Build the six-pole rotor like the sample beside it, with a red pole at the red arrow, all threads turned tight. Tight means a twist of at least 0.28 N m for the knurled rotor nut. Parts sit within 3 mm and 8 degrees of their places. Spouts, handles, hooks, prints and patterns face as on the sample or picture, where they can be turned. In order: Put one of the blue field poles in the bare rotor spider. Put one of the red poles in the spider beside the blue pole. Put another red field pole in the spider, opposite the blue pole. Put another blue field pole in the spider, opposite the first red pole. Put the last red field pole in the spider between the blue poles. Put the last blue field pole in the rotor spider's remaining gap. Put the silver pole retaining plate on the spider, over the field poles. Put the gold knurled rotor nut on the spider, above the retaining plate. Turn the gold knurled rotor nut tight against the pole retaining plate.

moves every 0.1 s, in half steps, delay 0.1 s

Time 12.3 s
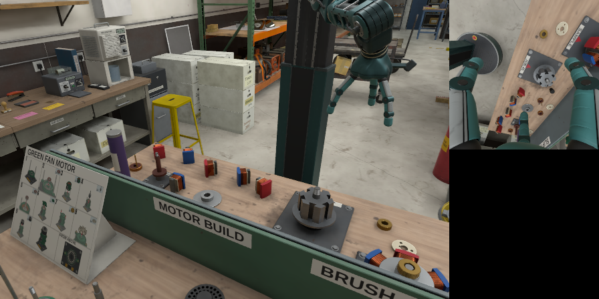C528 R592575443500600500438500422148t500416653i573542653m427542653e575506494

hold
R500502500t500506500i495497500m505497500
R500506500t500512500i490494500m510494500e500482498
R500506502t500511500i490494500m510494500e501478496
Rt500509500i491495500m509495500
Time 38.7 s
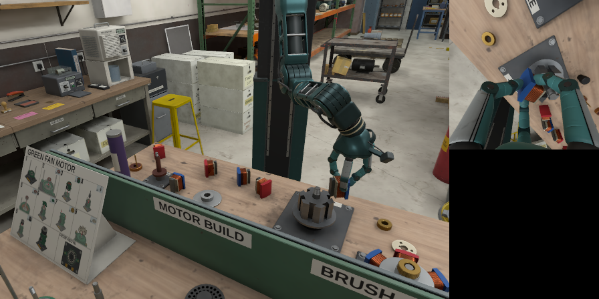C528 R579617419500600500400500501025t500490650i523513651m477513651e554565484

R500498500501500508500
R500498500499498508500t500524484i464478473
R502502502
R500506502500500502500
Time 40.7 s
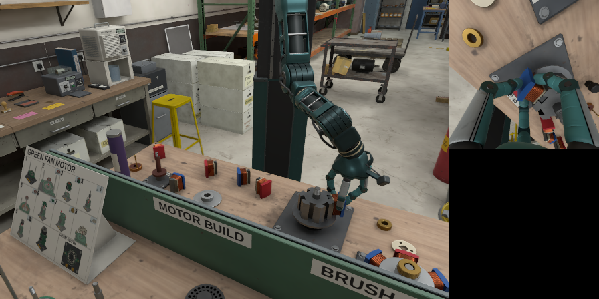C528 R579632419494600500400494500029t500488651i525514652m476514652e555564483

Rt500498499i501501499m499501499
Rt500492500i504503499m496502499
Rt500482502i508505501m492505501
Rt500484502i507504501m492505501
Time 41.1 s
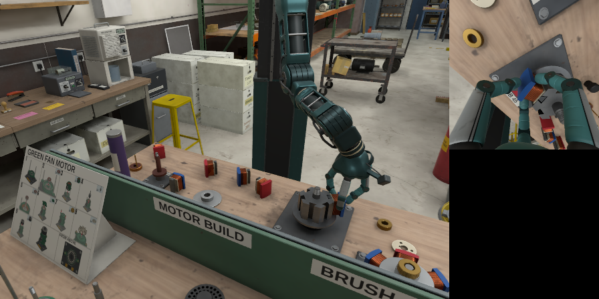C528 R579632418494600500400494500038t500483651i527516651m472516651e555564483

Rt500489501i503502501m496502501
Ri499500500m501500500
R500502500t500498500i498499500m503498500
Ri497498500m504498500
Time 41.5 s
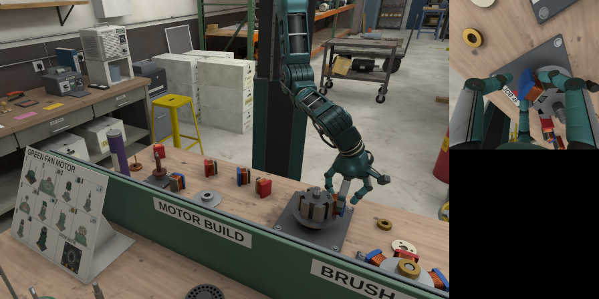C528 R579632418494600500400494500054t500468652i532518652m468519652e555564483

Ri497498500m504498500
R500500500
hold
hold
R500482500
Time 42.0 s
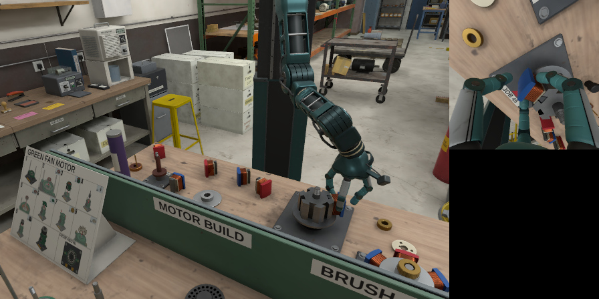C528 R579632418494600500400494500049t500468652i529517652m472516652e555564483

R500460502498500502500t500496500i503502500m497502500
R492438501492494503500
R480422501489486505500
R457416502485474508500
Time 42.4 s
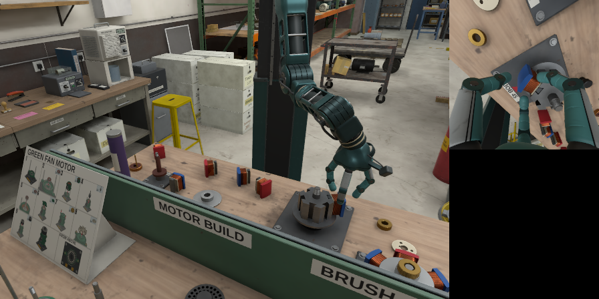C528 R578624418493600497400493499054t500465652i530518652m470517652e555565485

R437424503482466514500
R414450508481462518500
R397478514479462521500
R388498518476462525500
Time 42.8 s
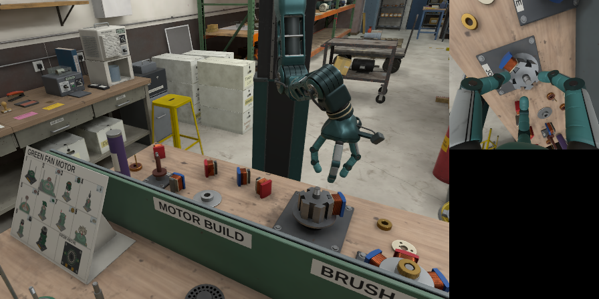C528 R565609419487597481404482477056t500464652i532518652m469518652e552566489

R388506520476464529500
R387510524477462533500
R387510530482460538500
R388510536488458539500
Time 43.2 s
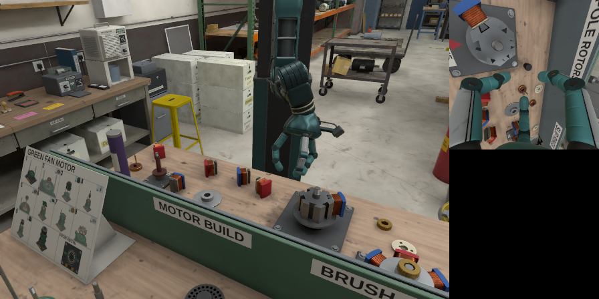C528 R540609423476588459420459457056t500464652i532518652m469518652e548569502

R387508540495454538500
R388506549505452539500
R391506557513452538500
R394504560520452533500
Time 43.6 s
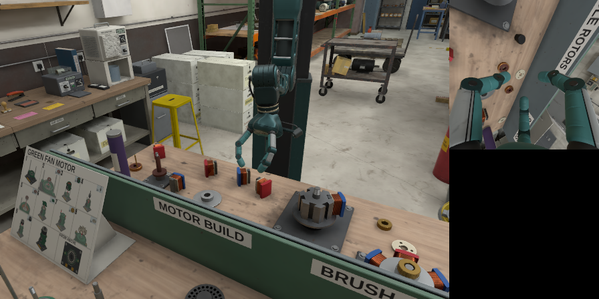C528 R515610431470578445452438437056t500464652i532518652m469518652e548570511

R398502564524452530500
R399502568531454525500
R403500569538456520500
R407500572541460512500
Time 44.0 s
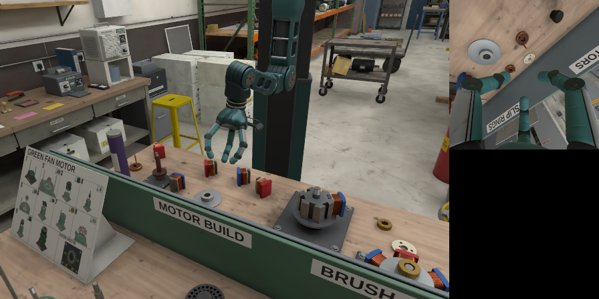C528 R493610446473581448492445417056t500464652i532518652m469518652e547570511

R409500574542464506500
R410500576540464502500
R412500576538462499500
R416500579535462499500
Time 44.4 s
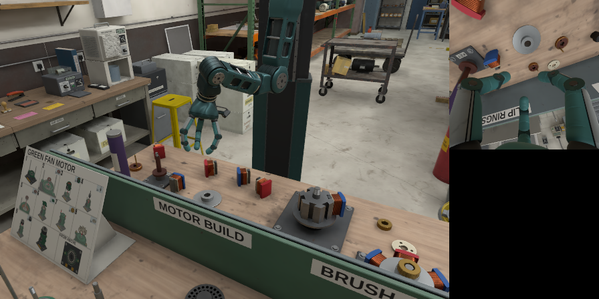C528 R474610462482593467520471407056t500464652i532518652m469518652e537569505

R417500583531462498500
R421502586527462498500
R425502588522460499500
R428502593518458499500
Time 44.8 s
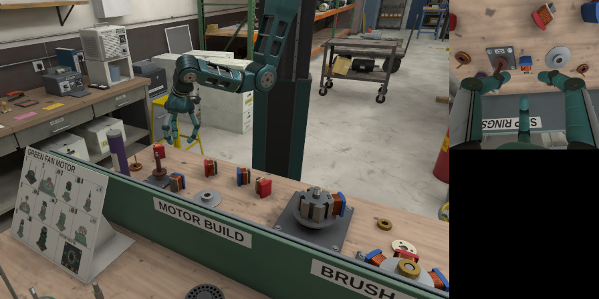C528 R457610480491598484546490412056t500464652i532518652m469518652e527567503

R432504595516458498500
R436506598514458498500
R439508598512458500500
R442520597508454499500
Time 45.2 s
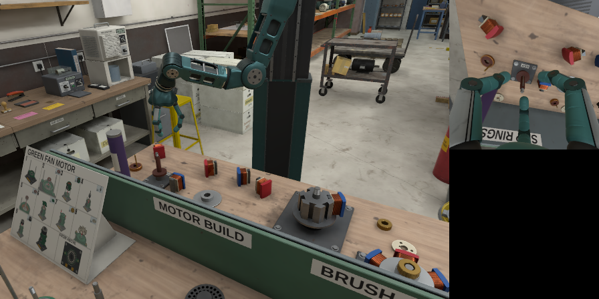C528 R442611501497600494571498430056t500464652i532518652m469518652e520565508

R447538591506452499500
R458562571506454501500
R471582544506460501500
R484578524504468501500
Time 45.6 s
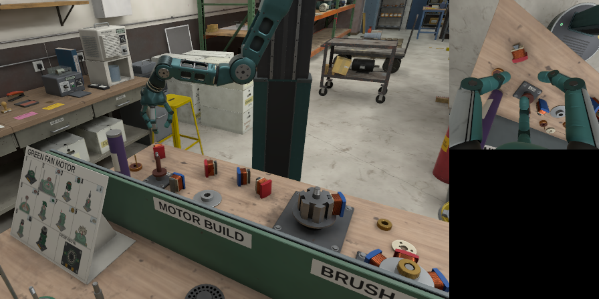C528 R431619520500600498591499458056t500464652i532518652m469518652e513562515

R492558513502476500500
R495532505
R500512502500496502500
hold
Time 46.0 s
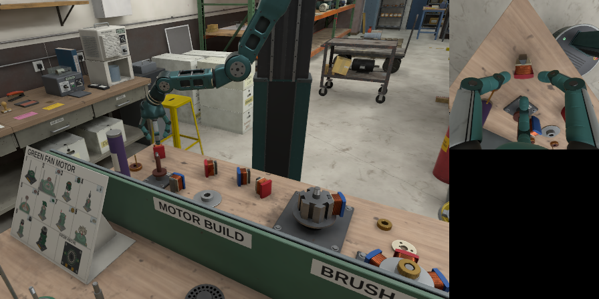C528 R429632524501600500597499475056t500464652i532518652m469518652e510561517

hold
hold
hold
hold
R501516496500496500500
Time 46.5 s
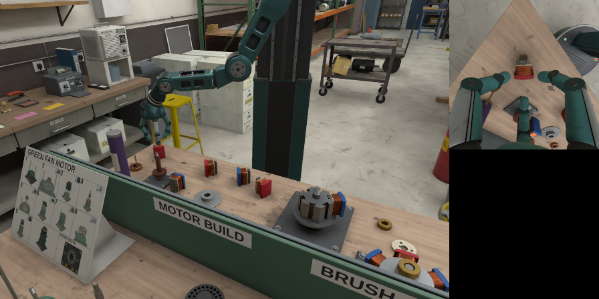C528 R429632524500600500597500475056t500464652i532518652m469518652e511561517

R501532494500492500500
R501542496500492500500
R500544498t500502500i498499500m502499500
R500538500t500504500i496498500m504498500
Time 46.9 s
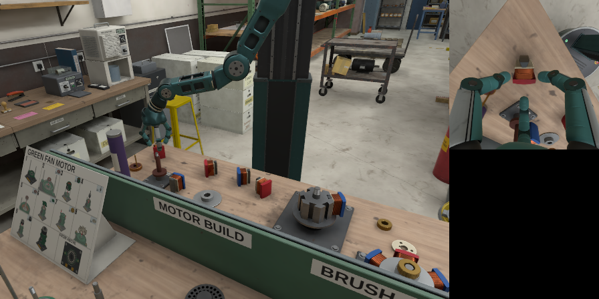C528 R429639523500600500598500480056t500464652i532518652m469518652e509560517

R500530500
Rt500505499i494497499m506496499
R500504500t500501500i499500500m501500500
Rt500505499i493496498m507496498
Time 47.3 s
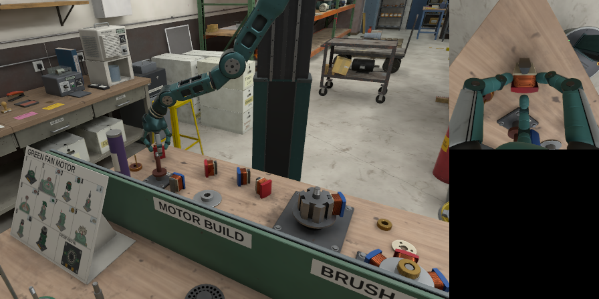C528 R429644523500600500598500480045t500469652i527515652m474515652e506558517

Rt500501501i499499501m501499501
Rt500503501i501500501m503498501
Rt500498501i502501501m502499501
Rm504498500
Rm505497500
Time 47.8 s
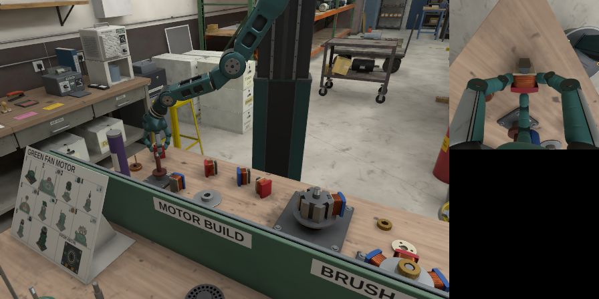C528 R429644523500600500598500480041t500471653i526515652m477513653e506558517

hold
Rm504497500
Rm505497500
hold
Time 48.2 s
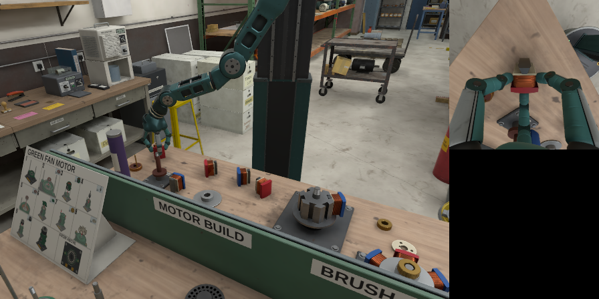C528 R429644523500600500598500480039t500469653i527516653m482510653e506558517

Rm505497500
Rm505497500
Rm505497500
Rm505497500
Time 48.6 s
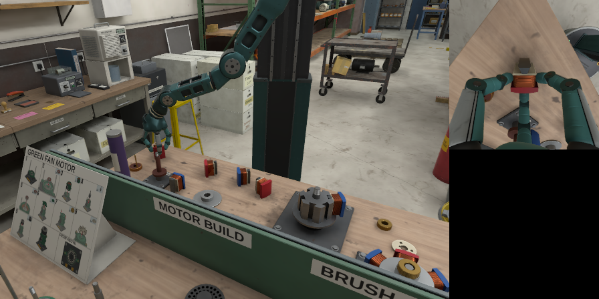C528 R429644523500600500598500480035t500469653i527516653m487507653e506558517

Rm505497500
Rt500502500i499499500m502499499
Rt500510497i489493496m511494493
Rt500518493i479488490m520489485
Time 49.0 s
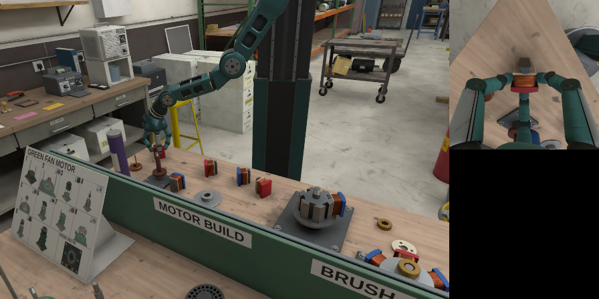C528 R429644523500600500598500480031t500470653i526515653m491505653e506558517

Rt500518492i477487488m522487483
Rt500514494i482490492m518490487
Rt500513495
hold
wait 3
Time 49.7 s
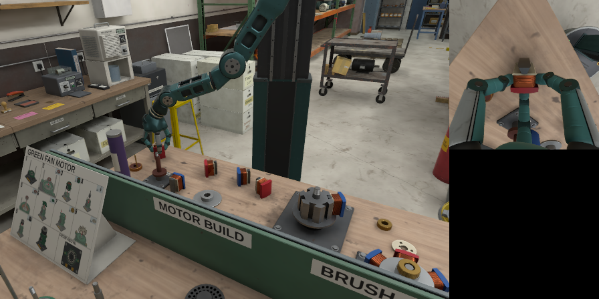C528 R429645523500600500598500480026t500473652i524514652m492504652e506558517

R500496500
hold
R500496500
Rt500514494i481490491m519489486
Rt500516493i478488489m521488484
R500492500t500522490i472485484m527484478
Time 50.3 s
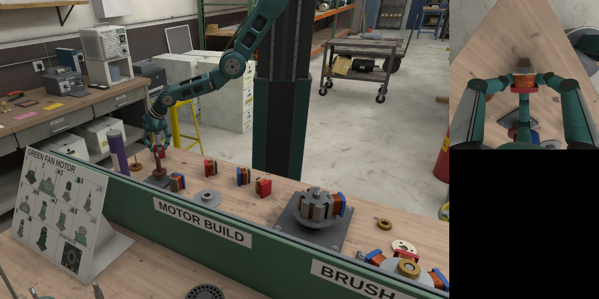C528 R429644523500600500598500480026t500473652i524514652m492504652e506558517

R500476500t500530484i463480475m535480466
R500456498t500530483i462479473m535480465
R505428491t500530483i462479473m535480465
R515402482500498500500i463479473
